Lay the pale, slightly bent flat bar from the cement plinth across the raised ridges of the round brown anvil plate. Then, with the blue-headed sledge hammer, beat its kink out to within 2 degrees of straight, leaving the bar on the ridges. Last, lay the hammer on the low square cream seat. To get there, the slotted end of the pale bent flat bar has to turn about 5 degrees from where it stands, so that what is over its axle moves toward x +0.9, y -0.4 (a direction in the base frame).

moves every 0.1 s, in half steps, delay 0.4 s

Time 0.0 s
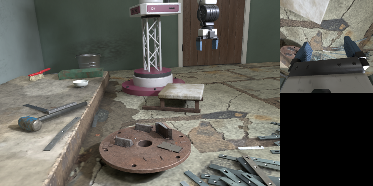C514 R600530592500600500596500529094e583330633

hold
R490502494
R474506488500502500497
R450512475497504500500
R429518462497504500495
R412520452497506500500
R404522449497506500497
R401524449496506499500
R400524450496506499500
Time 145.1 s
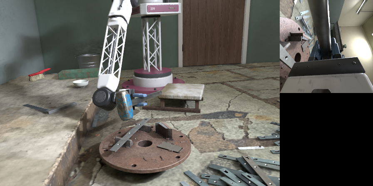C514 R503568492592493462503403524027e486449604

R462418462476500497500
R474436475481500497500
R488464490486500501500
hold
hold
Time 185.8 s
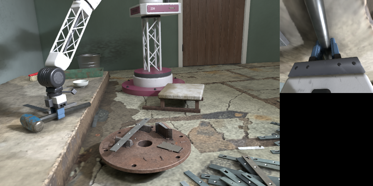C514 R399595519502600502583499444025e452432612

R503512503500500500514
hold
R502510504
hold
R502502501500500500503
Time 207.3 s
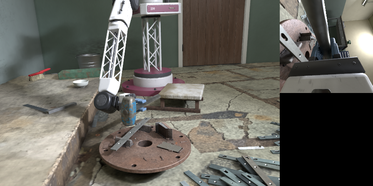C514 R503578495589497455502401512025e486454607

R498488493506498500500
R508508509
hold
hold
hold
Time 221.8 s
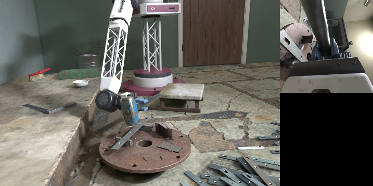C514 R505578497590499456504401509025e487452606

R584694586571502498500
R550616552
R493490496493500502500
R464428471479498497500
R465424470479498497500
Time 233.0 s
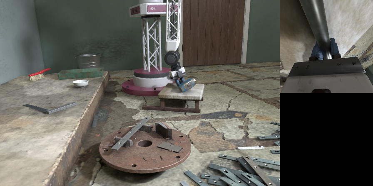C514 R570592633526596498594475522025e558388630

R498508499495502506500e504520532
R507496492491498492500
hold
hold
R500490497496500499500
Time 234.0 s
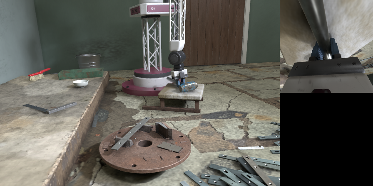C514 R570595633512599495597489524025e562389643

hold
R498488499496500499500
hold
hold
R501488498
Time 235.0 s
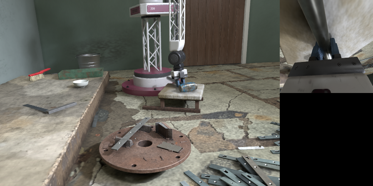C514 R570595634512599494597490523025e562389644

hold
hold
R501490498
R501502498502500501510
R500502497503500503500
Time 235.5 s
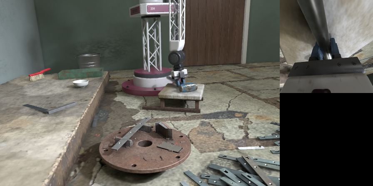C514 R570595634512599494597490523025e562389645

R499504502
R499502504
hold
R502502501500500500490
R500502503
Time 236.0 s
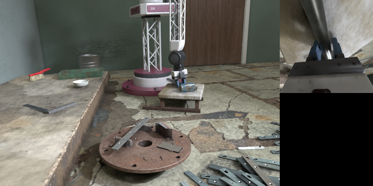C514 R570595633512599494597490523035e562389643

hold
hold
R500500500
R500500500500500500516
hold
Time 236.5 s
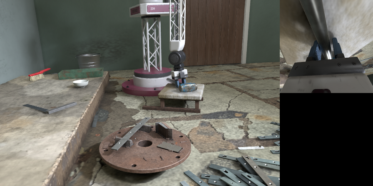C514 R570595633512599495597490523033e562389643

hold
hold
hold
hold
hold
hold
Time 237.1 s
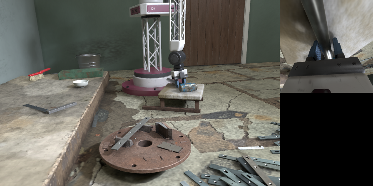C514 R570595633512599495597490523041e562389643

R497488500500500500504
R497472500500500500511
R495448496
R497432492500500500517
R496420483e496420480
R498416477500500500505
R500420473
R500430476
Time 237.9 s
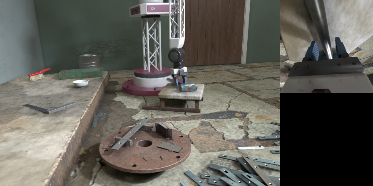C514 R569589633512599495597490523052e561383644

R500448482
R501466487
R498484493
hold
R500500500
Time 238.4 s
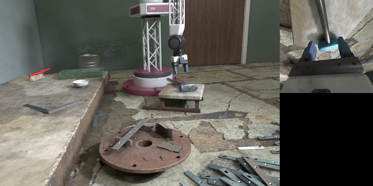C514 R569568628512599494597490523064e561363641

hold
hold
hold
hold
hold
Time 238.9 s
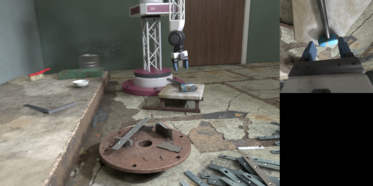C514 R569564626512599494597490523064e560358640

hold
hold
hold
hold
hold
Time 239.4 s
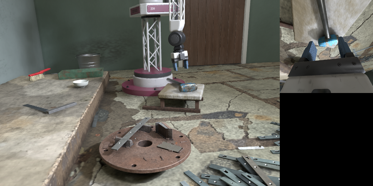C514 R569564626512599495597490523064e561358640

done
